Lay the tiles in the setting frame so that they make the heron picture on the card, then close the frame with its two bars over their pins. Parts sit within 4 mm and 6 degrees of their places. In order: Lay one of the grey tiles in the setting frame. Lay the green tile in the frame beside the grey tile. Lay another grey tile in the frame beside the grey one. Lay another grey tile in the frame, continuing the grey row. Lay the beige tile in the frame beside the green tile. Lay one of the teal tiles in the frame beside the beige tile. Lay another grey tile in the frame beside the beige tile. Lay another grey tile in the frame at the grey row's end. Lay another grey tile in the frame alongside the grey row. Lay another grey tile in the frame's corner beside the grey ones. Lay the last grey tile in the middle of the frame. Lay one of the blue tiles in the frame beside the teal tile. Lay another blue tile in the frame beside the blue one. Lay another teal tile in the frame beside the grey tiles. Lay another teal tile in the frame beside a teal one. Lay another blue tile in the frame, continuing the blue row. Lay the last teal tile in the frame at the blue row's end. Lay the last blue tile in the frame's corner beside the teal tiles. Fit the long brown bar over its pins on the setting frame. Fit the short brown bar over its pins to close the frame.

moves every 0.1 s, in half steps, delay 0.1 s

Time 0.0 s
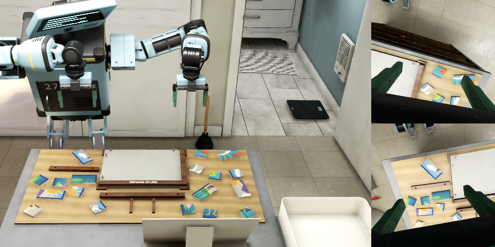C533 R407730631500600500599500512110e331687637 L513745667501600500599499513110e517697743

hold
B500501500
B501504500
B501507499
B502511499
B503515498
B503518498
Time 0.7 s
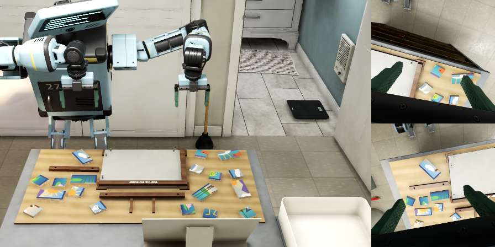C533 R411730630500600500599500512110e336687637 L516745666501600500599499512110e522697742

B503521498
B504525498
B505527497
B505529497
B506532497
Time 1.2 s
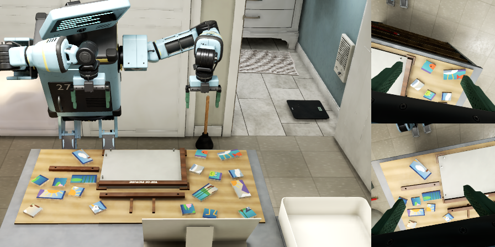C533 R425730629500600500599500511110e349687637 L530745664501600500599499511110e536697740

B506534497
B506535497
B506536496
B507537496
B507538496
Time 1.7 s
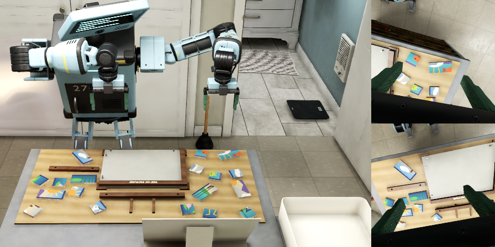C533 R443730627500600500600500509110e367687636 L549745661501600500600499510110e556697737

B507539496
B506538496
B506538497
B506537497
B506535496
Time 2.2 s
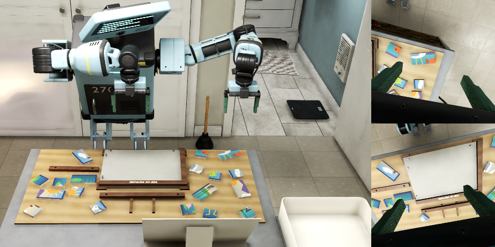C533 R461730626500600500600500508110e387687635 L568745658501600500600499509110e577697733

B506533496
B506532497
B506530497
B505527497
B504525498
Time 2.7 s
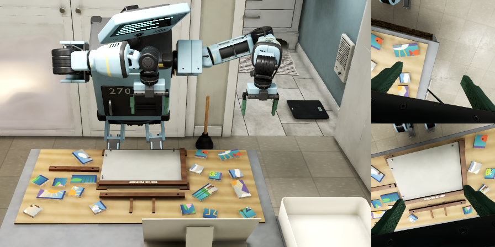C533 R479730623500600500600500507110e403687634 L586745654501600500600499507110e595697730

B503522498
B503519498
B503515498
B502511499
B501508499
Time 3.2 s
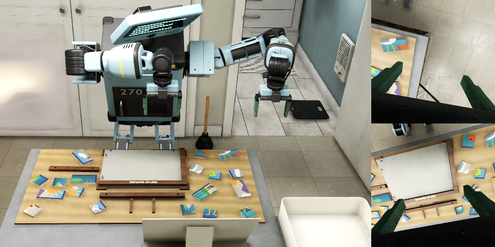C533 R488730622500600500600500506110e412687634 L595745652501600500600499507110e604697728

B501505500
hold
hold
hold
hold
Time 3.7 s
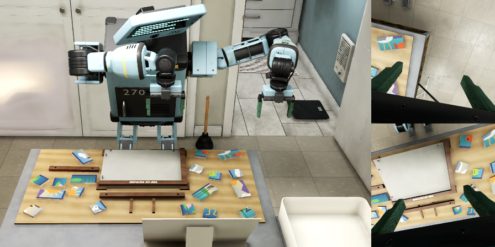C533 R489730622500600500600500506110e414687633 L596745652501600500600499507110e606697728

hold
hold
hold
hold
E493500
E470500
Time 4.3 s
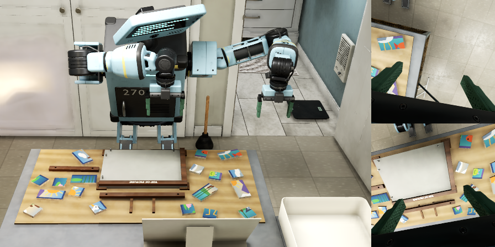C533 R489730622500600500600500506110e414687633 L596745652501600500600499507110e606697728

E439500
E413499
E403499
E415499
E445500
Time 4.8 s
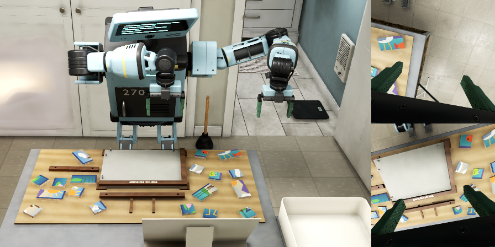C533 R489730622500600500600500506110e414687633 L596745652501600500600499507110e606697728

hold
hold
hold
hold
hold
hold
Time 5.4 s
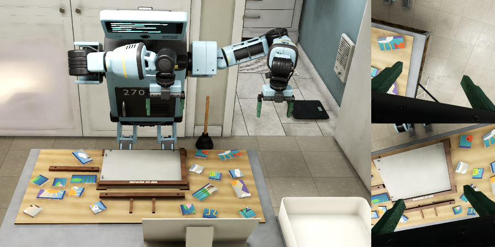C533 R489730622500600500600500506110e414687633 L596745652501600500600499507110e606697728

hold
L498502500
L496510500500502502500
L492520498500502506500e506520496
L486528495499504508500e512538493
L481536491499506508500e513542487
L473542488499508510500e513550483
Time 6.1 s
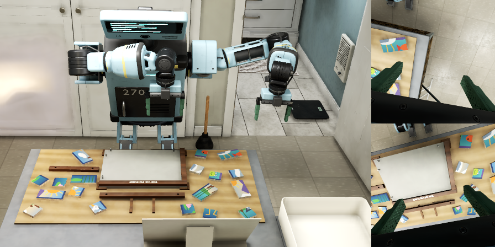C533 R489730622500600500600500506110e414687633 L593751651496600500600504504110e608703726

L461548484501512512500e514556475
L449550479499514512500e512560467
L440550474499518512500e511562459
L430546468499522510500e505558446
L420542465499526508500e504556436
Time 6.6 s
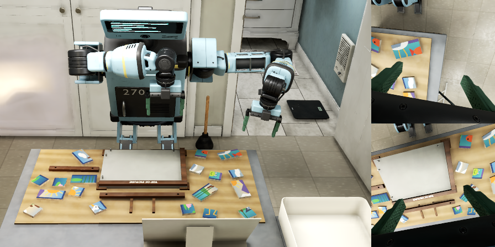C533 R489730622500600500600500506110e414687633 L577766643484599502598516486110e611720716

L414536465498528506500e498548430
L410528466498530502500e491538421
L412520466496532500500e485526417
L414514471496534498500e483514421
L417508477494532494500e479504423
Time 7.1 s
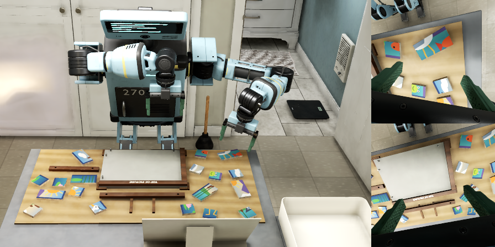C533 R489730622500600500600500506110e414687633 L555772635484599505590516460110e608729695

L425504479495530490500e477496424
L435502484495528490500e476490432
L447500487495526490500e476486442
L456498491495522490500e479482453
L464498494495518490500e479482459
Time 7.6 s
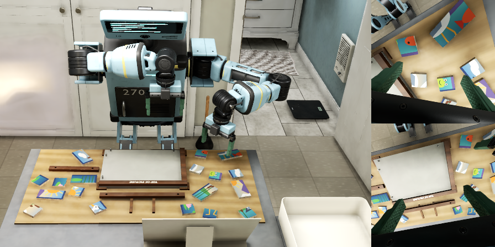C533 R489730622500600500600500506110e414687633 L538773631496600502577504437110e601726677

L474498494497514492500e484486469
L484498495496510494500e487488479
L492500499
L498498500500502500500
hold
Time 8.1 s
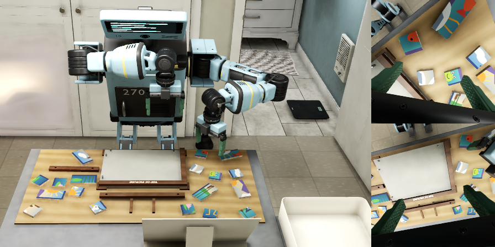C533 R489730622500600500600500506110e414687633 L534772630500600500573500432110e598724672

hold
R494504502500506500500
R484508503500514500460
R466518504500528500460
R445530507500546500461
